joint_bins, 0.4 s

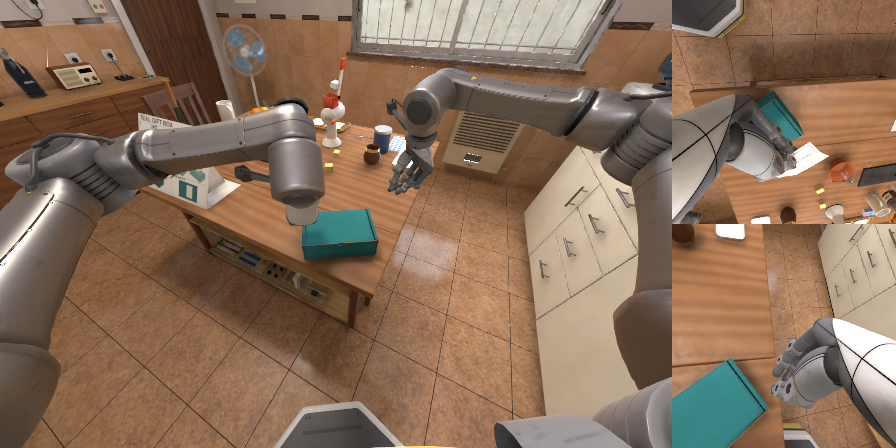R joints 86 63 -74 90 -93 89 -65, 638 -216 227, -5 45 -89, 36 -82 -44, 5, tips 17 40 134, 25 61 135, 7 61 135, -11 43 71. L joints 83 39 -61 117 -124 102 89, 585 49 261, 96 5 -26, 26 0 97, 0, tips 17 -43 134, 26 -54 136, 6 -55 134, -11 -47 60. Torso joints 652. Base. Head -5 44. Camera 138 -8 593, 71 -6 -70, -8 -100 0

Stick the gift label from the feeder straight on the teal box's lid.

121 103 128 78 141 128 152 14 128 128 128 128 128 128 128 128 128 128 128 128 141 83 115 82 125 119 127 0 128 128 128 128 128 128 128 128 128 128 128 128 126 128 128 128 128 128
